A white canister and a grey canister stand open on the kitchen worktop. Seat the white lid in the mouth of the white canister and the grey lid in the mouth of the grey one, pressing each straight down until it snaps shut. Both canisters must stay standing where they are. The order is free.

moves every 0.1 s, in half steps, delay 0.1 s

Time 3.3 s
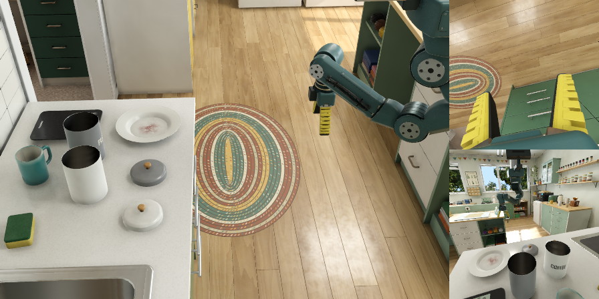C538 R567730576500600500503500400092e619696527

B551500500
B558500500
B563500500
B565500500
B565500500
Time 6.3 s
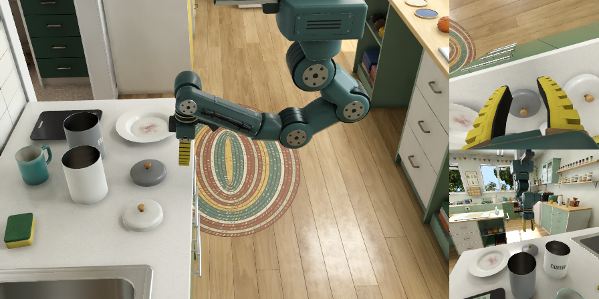C538 R463727528488599500503501400047e540696521

R442494414499500506500
R442494416499500506500
R440492416498498508500
R444496417498498508500
R450500426498500508500
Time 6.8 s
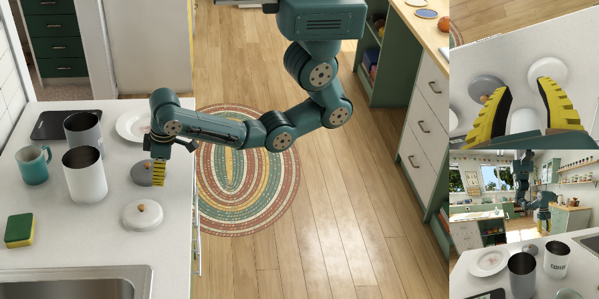C538 R448725504483599500503501400047e527694514

R457504440499500506500
R466510459499500506500
R477514474
R488510489
R495502497
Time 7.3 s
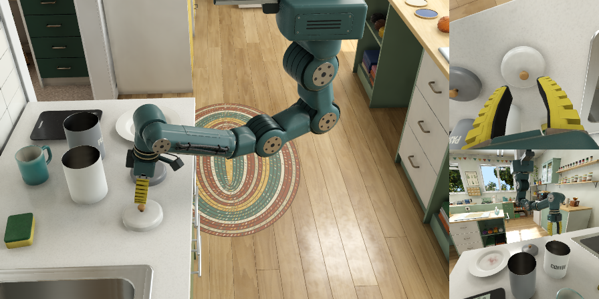C538 R440728494480598500503500400047e521693510

hold
hold
R498524501
R495548503
R495556503
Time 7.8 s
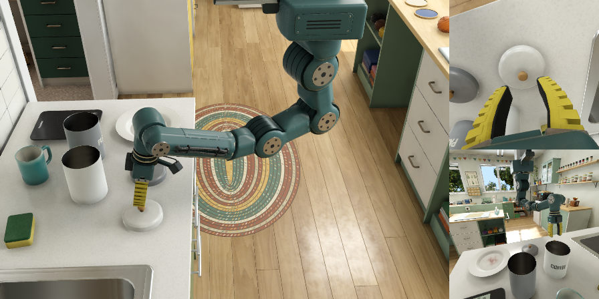C538 R439733494480598500503500400047e522695510

R491550502500500500491
R492538500
R496524501
R498512500500500502500
R500504500
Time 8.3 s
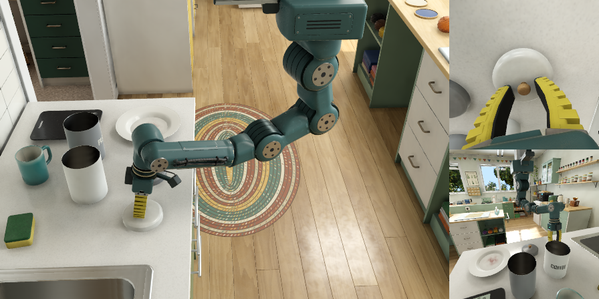C538 R438742494479598499503500400039e522697510

hold
R502502500500500500490
R500502500500500500490
R500502500500500500490
R500502500500500500468
hold
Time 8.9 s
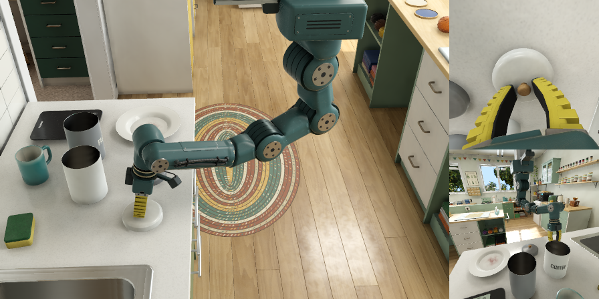C538 R438742494479598499503500400028e522697510

R500500500
hold
hold
R500482500
R500460500
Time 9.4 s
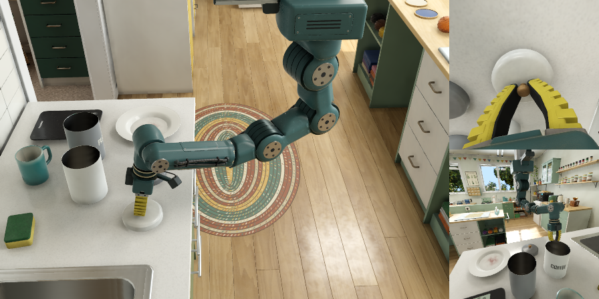C538 R438742494479598499503500400015e522697510

R498436500
R500420500
R495406503
R486402507
R469406517
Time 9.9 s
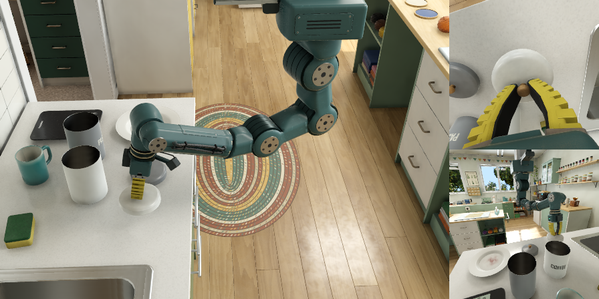C538 R437721495479598499503500400015e517690509

R454416528
R437434539
R424454544
R417470548
R414482552
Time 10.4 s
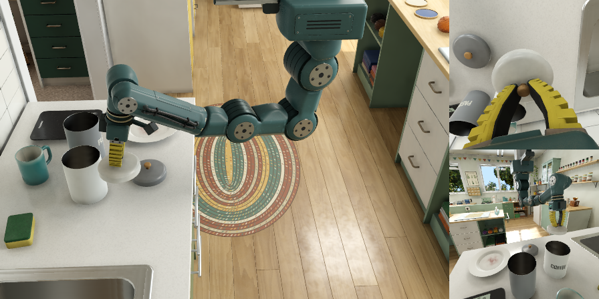C538 R421703504480598499503500400015e499676509

R416490552
R421492549
R431496541
R443500532
R460504523
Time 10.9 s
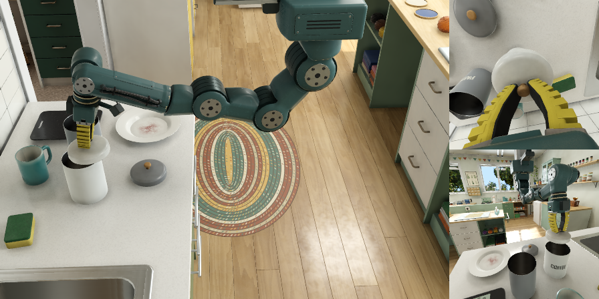C538 R400701517480598499503500400015e483662513

R472506516
R486508507
R496504501
hold
hold
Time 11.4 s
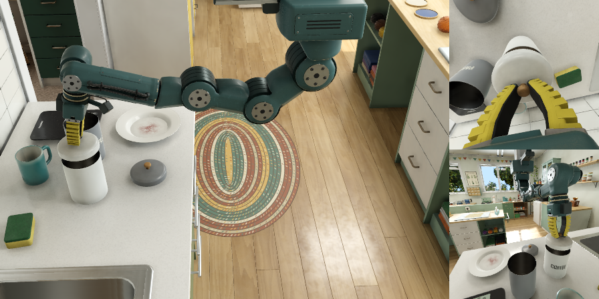C538 R395702520479598499503500400015e480660514

R500510498
R500522498
R500528498
R500526500
R500524500
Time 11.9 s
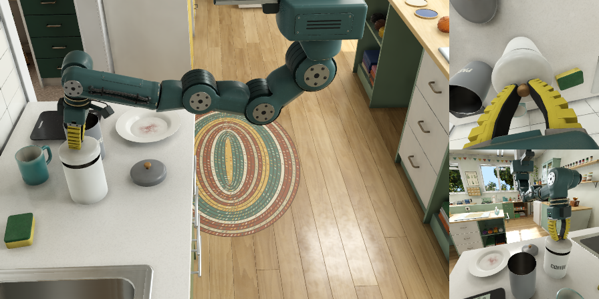C538 R395706520479598499503500400015e481663514

R500520500
R500516500
R500516500
R502516500
R502514500
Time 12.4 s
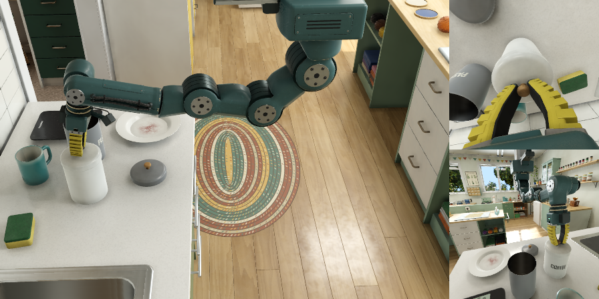C538 R396712520479598499503500400015e482666514

R502514500
R504518501
hold
hold
R502508500
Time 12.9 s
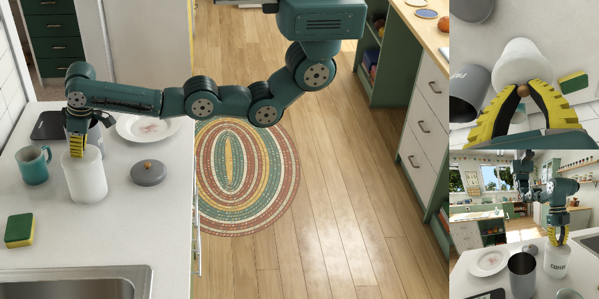C538 R395712520478598499503500400015e482667514

R500500500500500498516
hold
R500500500
hold
hold
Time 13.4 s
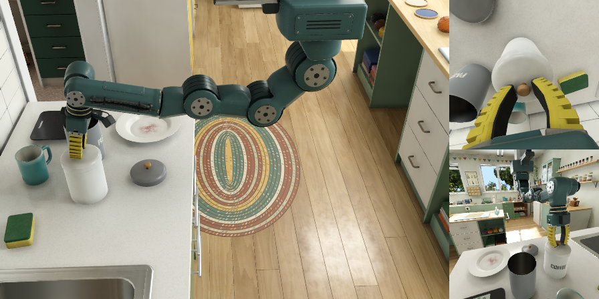C538 R395712520479598500503500400030e481666514

hold
R504484501
R509466504500500500515
R526454510499502504500
R551462520500502508500
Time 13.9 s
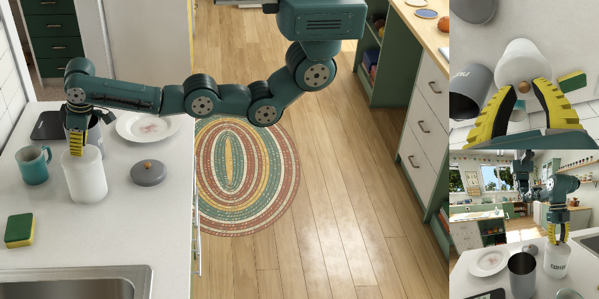C538 R397707520478598500503500400035e484666515

R570488527500502510500
R579514531500504510500
R581532531500504510500
R581540531500504510500
R581542531502504511500
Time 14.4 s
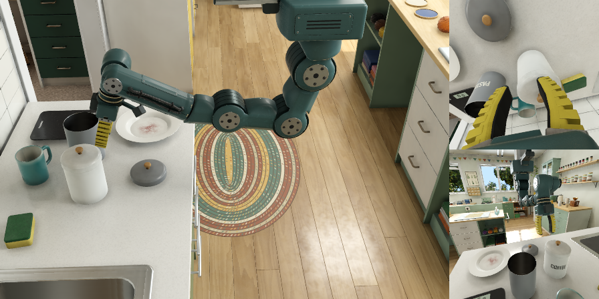C538 R417708528468595500500500400046e506685519

R579544531502504511500
R577546531500504510500
R575548530500504510500
R562550525500504510500
R546548521500504508500
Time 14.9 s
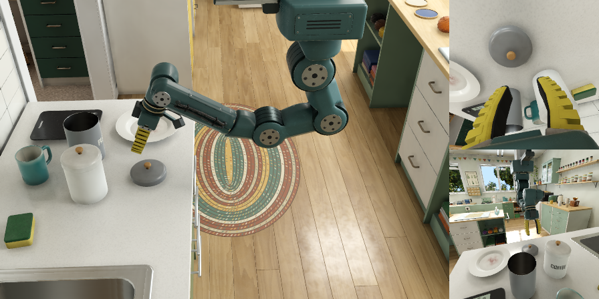C538 R438720536457590502496500400046e532698522

R523542516501502506500
R508536510501502504500
R499520504
hold
hold
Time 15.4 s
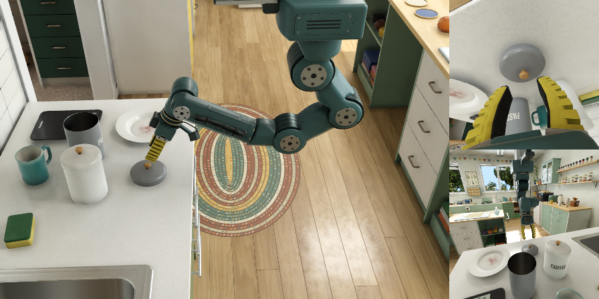C538 R442729539453588503494500400046e539701522

hold
R490522500
R477542501
R473550502
R475546500500500502491
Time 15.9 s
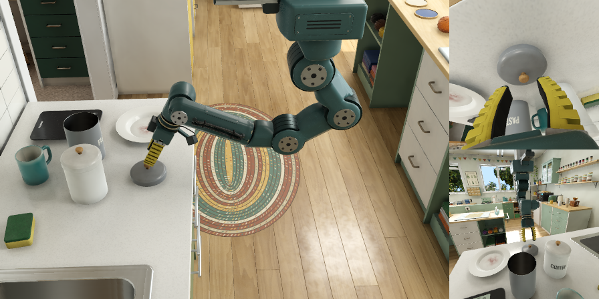C538 R439735539454589503494500400046e536702522

R484536500
R489522502
R494510501
hold
hold
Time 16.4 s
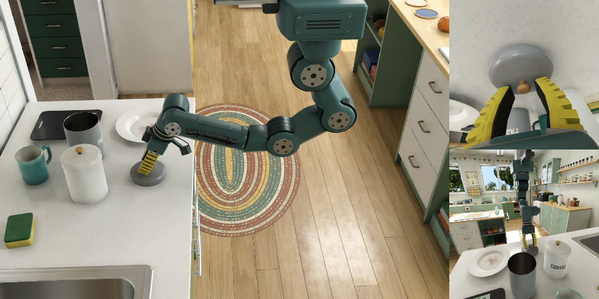C538 R435741539453588503494500400038e535704522

R500502500500500500490
R500502500500500500490
R500502500500500500490
R502502500500500500469
hold
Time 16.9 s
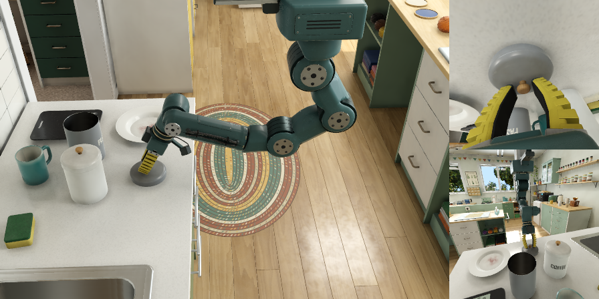C538 R435742539453588503494500400028e535704522

hold
hold
hold
hold
hold
R500480500
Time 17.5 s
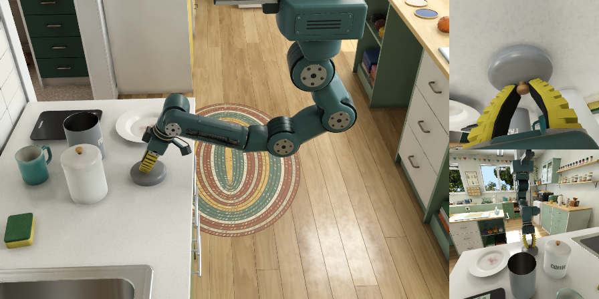C538 R436742539453588503494500400016e535704522

R498458500
R498432500
R498412500
R491398504
R479394509
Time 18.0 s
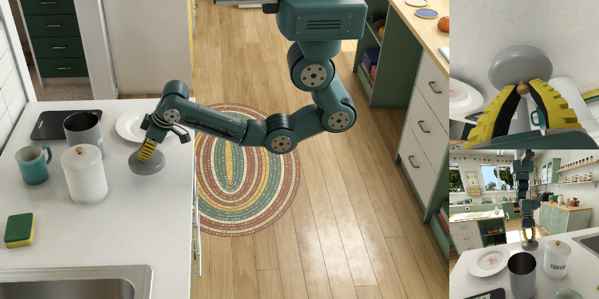C538 R435725539453588503494500400016e530699522

R459402519
R440418527
R419438536500500500500
R408460542
R403476547
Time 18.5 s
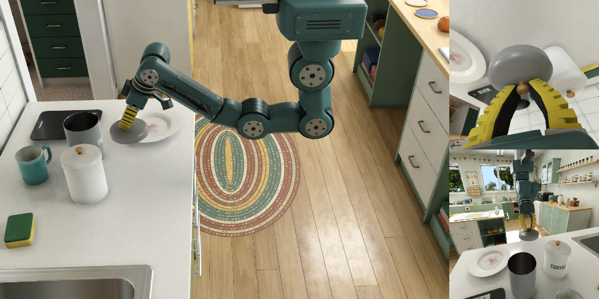C538 R420704546454589502494500400016e507685526

R403486547
R403490545
R408492542
R422496535
R437500530
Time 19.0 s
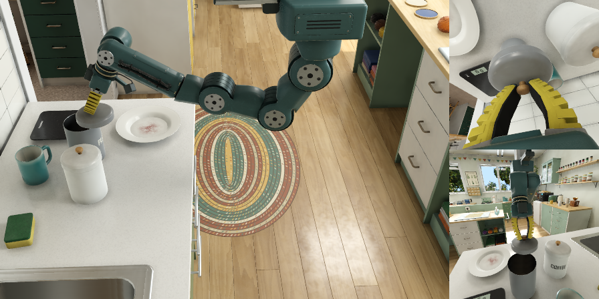C538 R394700558454589502494500400016e486669532

R454504522
R468506513
R484508507
hold
hold
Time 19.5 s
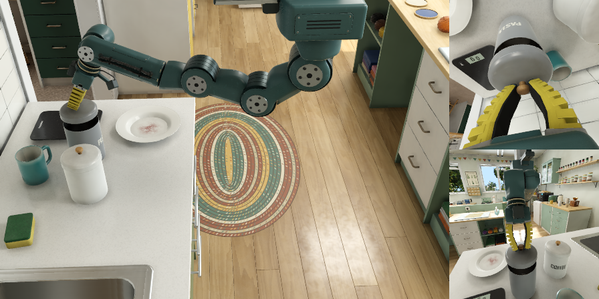C538 R385701563453588503494500400016e481663534

hold
hold
R500510498499500498500
R499522498499500496500
R498530500499500496500
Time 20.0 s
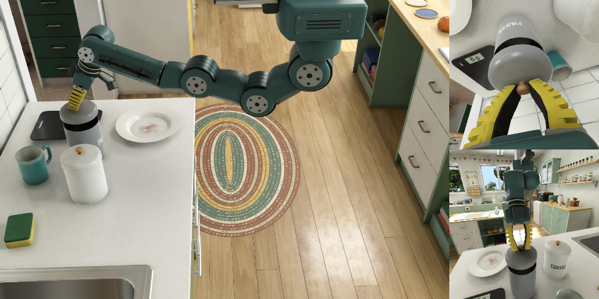C538 R385703563454589502494500400016e480663534

R500530500499500498500
R502526500
R500520500
R500516500
R500516500
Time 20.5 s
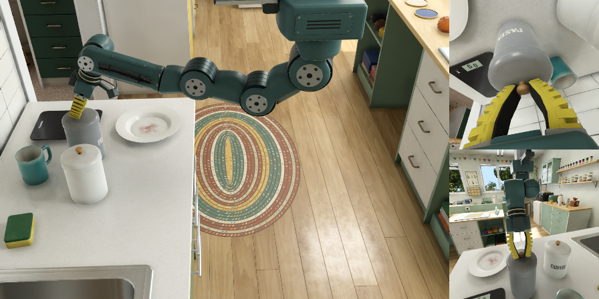C538 R385709563456590502494499400016e480665534

R502516499
R502514499
R504516499
R504518499
hold
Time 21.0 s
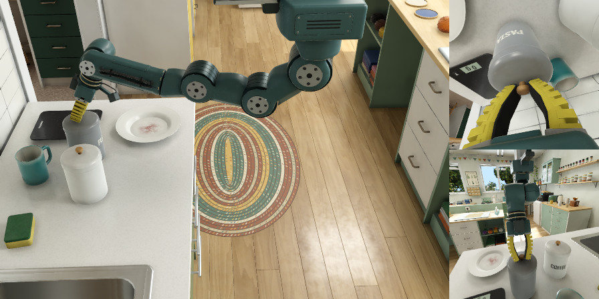C538 R385712563455589502494499400016e481667534

R504518499
hold
hold
R502508500
R502500500499500496514
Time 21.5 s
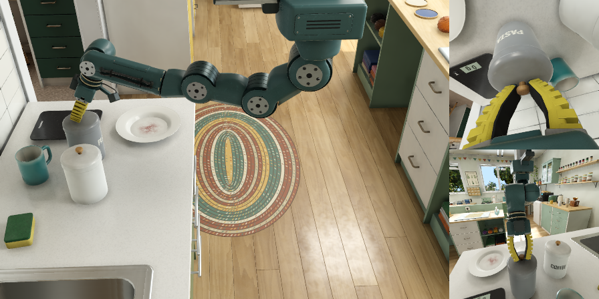C538 R385712563455589502494499400016e481667534

R500500500
R500500500
Re502514500
R502498500
R500486500
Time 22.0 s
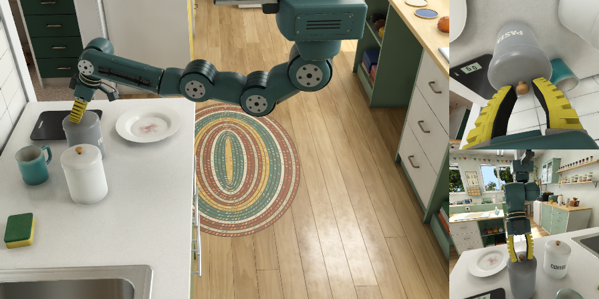C538 R385711563456590502494499400030e480667534

R500468500500500502539
R504448499
R513436497
R529430492
R546434488
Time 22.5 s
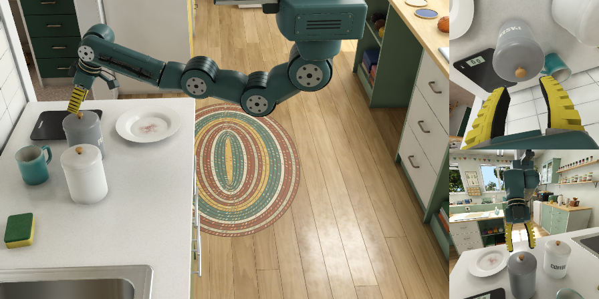C538 R388697562455589502494499400067e482664534

R555450486
R553462486
R546474488
R535480492
R517490496
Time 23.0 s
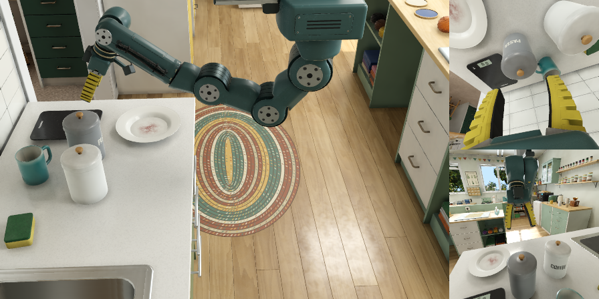C538 R401687559455589502494499400070e489668532

R505496497
hold
hold
R500502500
hold
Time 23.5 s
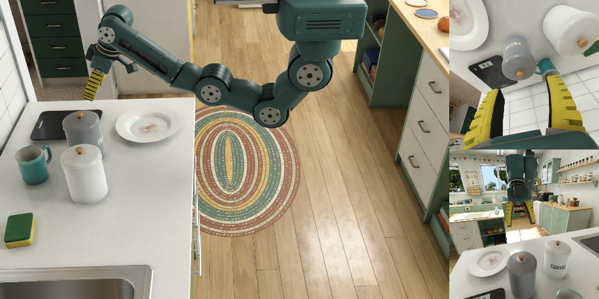C538 R402686558456590502494499400070e490668532

hold
hold
hold
hold
hold
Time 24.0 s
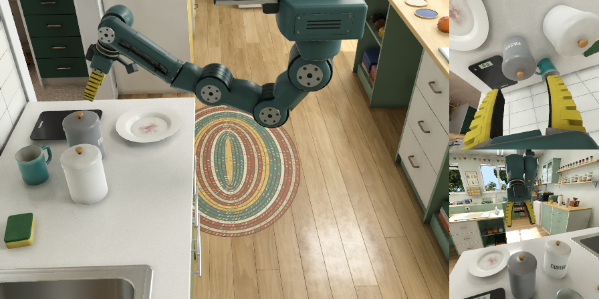C538 R402687558456590502494499400070e490668532

done
